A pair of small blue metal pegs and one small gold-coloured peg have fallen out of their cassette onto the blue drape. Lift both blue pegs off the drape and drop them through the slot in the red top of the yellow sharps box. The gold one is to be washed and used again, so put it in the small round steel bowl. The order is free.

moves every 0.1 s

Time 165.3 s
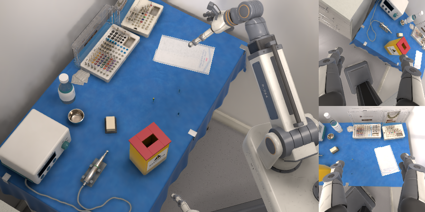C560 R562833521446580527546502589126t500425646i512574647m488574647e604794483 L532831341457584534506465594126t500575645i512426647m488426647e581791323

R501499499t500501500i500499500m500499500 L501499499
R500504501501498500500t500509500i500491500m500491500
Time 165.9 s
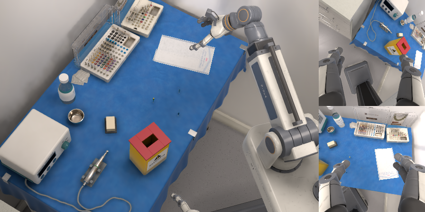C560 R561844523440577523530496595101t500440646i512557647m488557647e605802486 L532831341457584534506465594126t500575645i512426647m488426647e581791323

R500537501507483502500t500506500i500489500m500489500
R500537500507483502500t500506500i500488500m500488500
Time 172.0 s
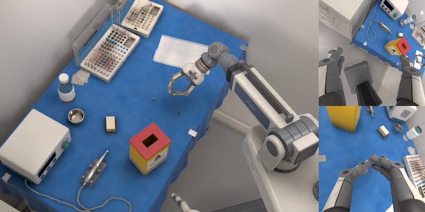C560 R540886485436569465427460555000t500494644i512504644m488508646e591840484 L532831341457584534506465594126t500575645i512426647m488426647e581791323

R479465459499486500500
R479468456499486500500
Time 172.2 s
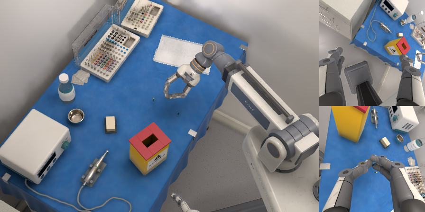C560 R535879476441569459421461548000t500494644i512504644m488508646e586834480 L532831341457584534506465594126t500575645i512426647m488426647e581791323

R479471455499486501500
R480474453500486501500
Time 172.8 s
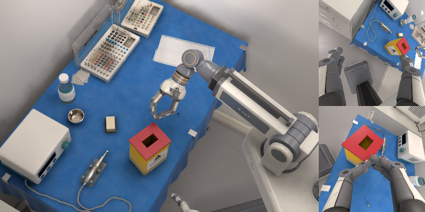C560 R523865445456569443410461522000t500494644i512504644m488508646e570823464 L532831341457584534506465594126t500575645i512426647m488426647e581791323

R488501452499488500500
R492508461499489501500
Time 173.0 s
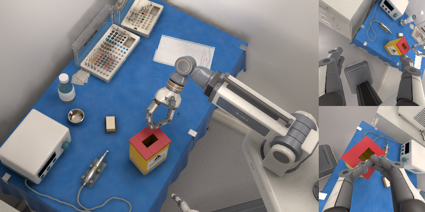C560 R520865435461569439409462514000t500494644i512504644m488508646e565823458 L532831341457584534506465594126t500575645i512426647m488426647e581791323

R495513474499491501500
R498511486500495500500
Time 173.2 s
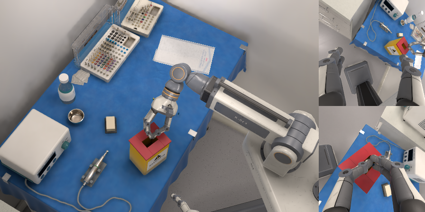C560 R519868429465569436408461508000t500494644i512504644m488508646e562826455 L532831341457584534506465594126t500575645i512426647m488426647e581791323

R500506494500498500500
R501502497
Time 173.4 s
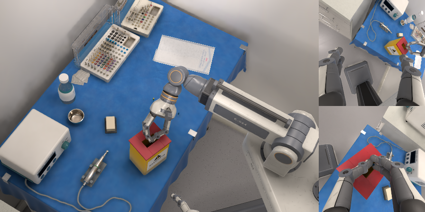C560 R519870427467569436408461506000t500494644i512504644m488508646e561827454 L532831341457584534506465594126t500575645i512426647m488426647e581791323

hold
hold
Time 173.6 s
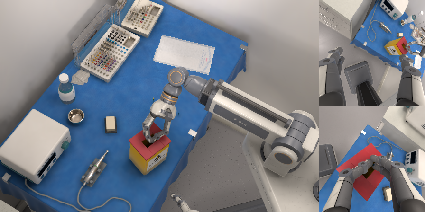C560 R519870427467569436408461506000t500494644i512504644m488508646e561827453 L532831341457584534506465594126t500575645i512426647m488426647e581791323

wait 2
Rt500504499m500494498
Rt500501500i500499500m500498500
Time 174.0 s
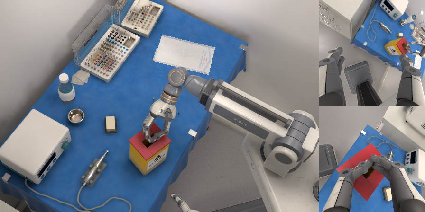C560 R519870427467569436408461506000t500494645i512504644m488508646e561827453 L532831341457584534506465594126t500575645i512426647m488426647e581791323

Rt500499500i500501500m500501500
Rt500498500i500502500m500502500
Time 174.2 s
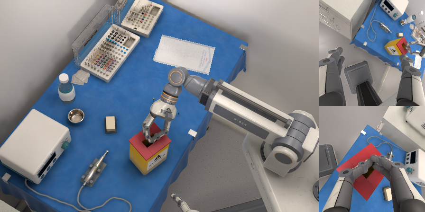C560 R519870427467569436408461506000t500493645i512504645m488509647e561827453 L532831341457584534506465594126t500575645i512426647m488426647e581791323

Rt500497499i500504500m500503499
Rt500496499i500505500m500504499
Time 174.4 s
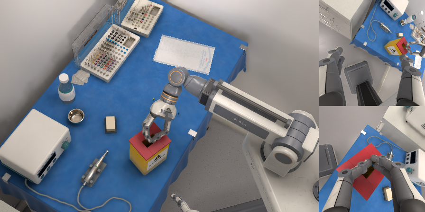C560 R519870427467569436408461506000t500491645i512505644m488511646e561827453 L532831341457584534506465594126t500575645i512426647m488426647e581791323

Rt500491500i500509501m500508500
Ri500509502m500506501
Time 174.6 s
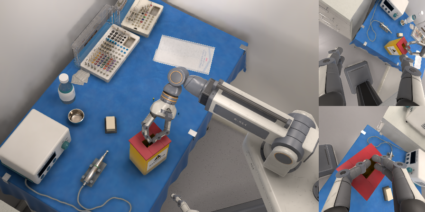C560 R519870427467569436408461506007t500488644i512509645m488514646e561827453 L532831341457584534506465594126t500575645i512426647m488426647e581791323

Rt500494501
Ri500504501
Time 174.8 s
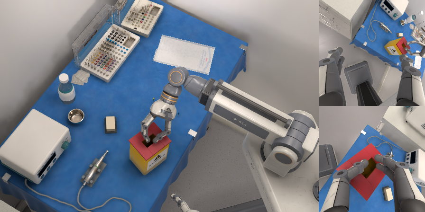C560 R519870427467569436408461506016t500483645i512515646m488517647e561827453 L532831341457584534506465594126t500575645i512426647m488426647e581791323

hold
Ri500502500
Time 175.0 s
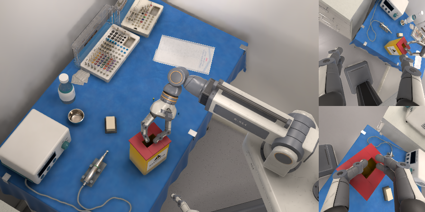C560 R519870427467569436408461506017t500482645i512516646m488517647e561827453 L532831341457584534506465594126t500575645i512426647m488426647e581791323

hold
hold
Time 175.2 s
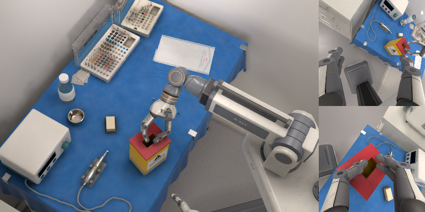C560 R519870427467569436408461506018t500482645i512517646m488517647e561827453 L532831341457584534506465594126t500575645i512426647m488426647e581791323

hold
R504492508500502500500
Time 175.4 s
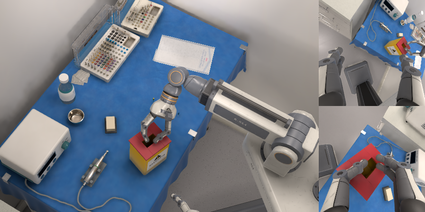C560 R519870427467569436408461506018t500482645i512517646m488517647e561827453 L532831341457584534506465594126t500575645i512426647m488426647e581791323

R508486518500503500500
R514487530500505500500
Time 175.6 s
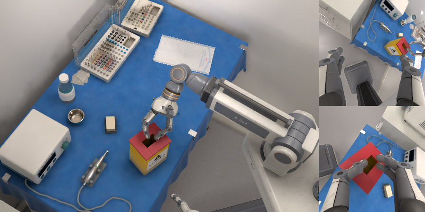C560 R520868431465569436408461509018t500482645i512517646m488517647e563825456 L532831341457584534506465594126t500575645i512426647m488426647e581791323

R518494539500506500500
R521501544500507500500
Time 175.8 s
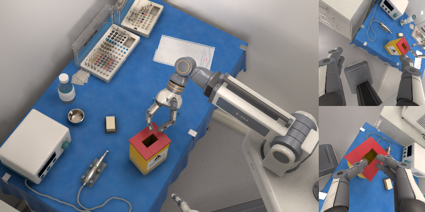C560 R524866439462569438409461513018t500482645i512517646m488517647e567824461 L532831341457584534506465594126t500575645i512426647m488426647e581791323

R523508545500508500500
R525514543500508500500
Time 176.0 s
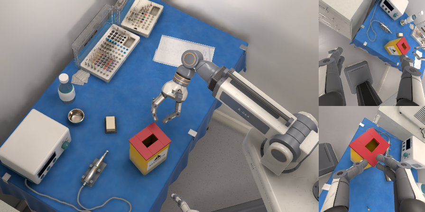C560 R528868448459568440410461518018t500482645i512517646m488517647e572826468 L532831341457584534506465594126t500575645i512426647m488426647e581791323

R527518540500507500500
R527521538501507500500
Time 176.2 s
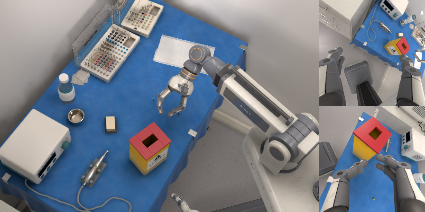C560 R534872457455568442411461523018t500482645i512517646m488517647e578829473 L532831341457584534506465594126t500575645i512426647m488426647e581791323

R528523536501507500500
R528526534501508500500
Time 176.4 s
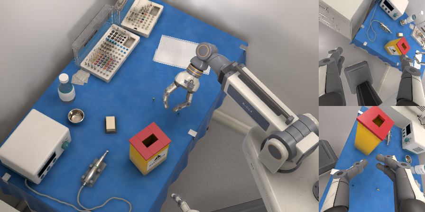C560 R539877465452568445412460527018t500482645i512517646m488517647e584833478 L532831341457584534506465594126t500575645i512426647m488426647e581791323

R529528532500508500500
R529530530500507500500
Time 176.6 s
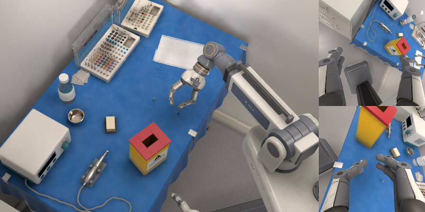C560 R545883472449568447414460533018t500482645i512517646m488517647e590838482 L532831341457584534506465594126t500575645i512426647m488426647e581791323

R528532527501507499500
R525534522501507499500
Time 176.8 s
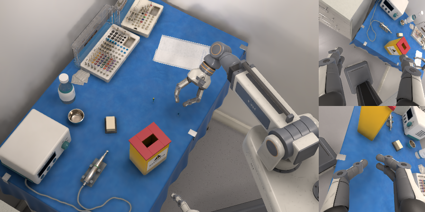C560 R551890478446568450416460537018t500482645i512517646m488517647e595843486 L532831341457584534506465594126t500575645i512426647m488426647e581791323

R521533517500506500500
R514528510500505500500
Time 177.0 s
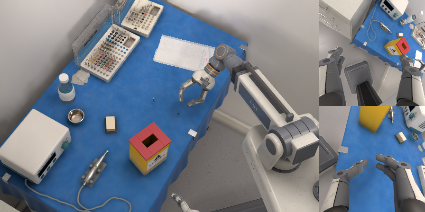C560 R556897482444568452418460541018t500482645i512517646m488517647e600849488 L532831341457584534506465594126t500575645i512426647m488426647e581791323

R507521504501504499500
R503512500
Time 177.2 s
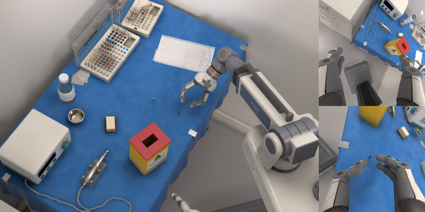C560 R557902483442568454419460543018t500482645i512517646m488517647e601852488 L532831341457584534506465594126t500575645i512426647m488426647e581791323

R501505500
hold
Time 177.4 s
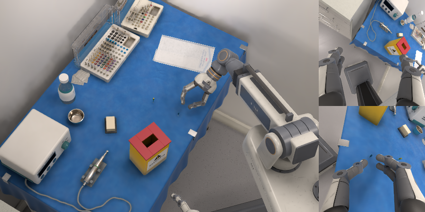C560 R558904483442568455419460543018t500482645i512517646m488517647e602853488 L532831341457584534506465594126t500575645i512426647m488426647e581791323

R500499499500500500500
R500499499
hold
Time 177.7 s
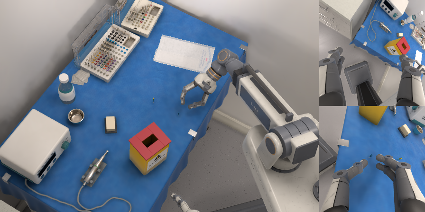C560 R557904483442568455419460543018t500482645i512517646m488517647e602854488 L532831341457584534506465594126t500575645i512426647m488426647e581791323

R500500499
R494507493
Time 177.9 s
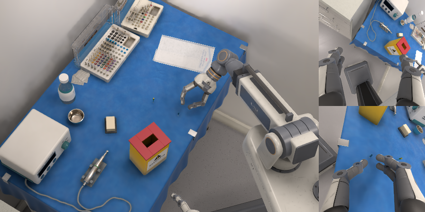C560 R557904483442568455419460543018t500482645i512517646m488517647e601854488 L532831341457584534506465594126t500575645i512426647m488426647e581791323

R488515487
R486518486
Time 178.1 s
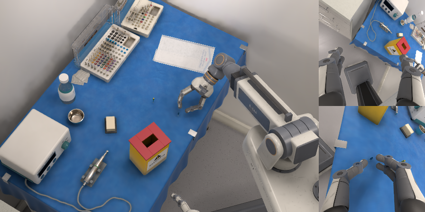C560 R554908479443568455419461543018t500482645i512517646m488517647e600856486 L532831341457584534506465594126t500575645i512426647m488426647e581791323

R488515488
R491511491
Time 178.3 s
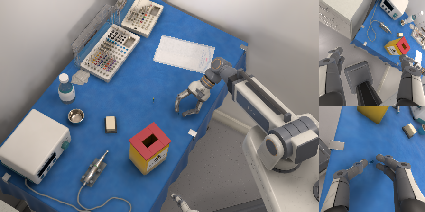C560 R552911477443568455419461543018t500482645i512517646m488517647e597859484 L532831341457584534506465594126t500575645i512426647m488426647e581791323

R494507493
R497503496
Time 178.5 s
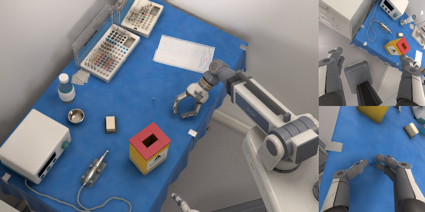C560 R551913476443568455419461543018t500482645i512517646m488517647e596860483 L532831341457584534506465594126t500575645i512426647m488426647e581791323

R499501498
hold
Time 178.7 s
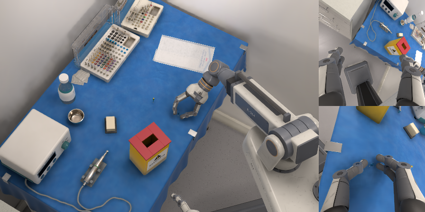C560 R550913476443568455419460543018t500482645i512517646m488517647e596861483 L532831341457584534506465594126t500575645i512426647m488426647e581791323

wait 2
Rt500504500i500496500m500495500
hold
